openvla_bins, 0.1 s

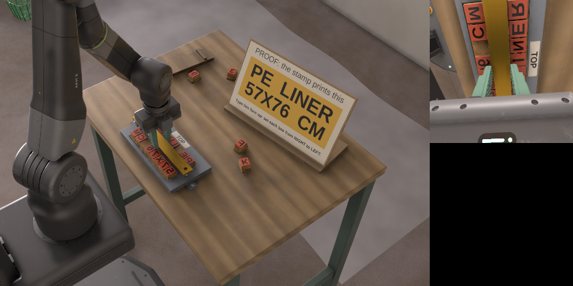R -143 -8 1415, 1 66 75, 80 -45 39, 29. Base. Camera 1114, 0 -66 -75

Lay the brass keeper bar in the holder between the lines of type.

128 129 129 130 127 129 30 128 128 128
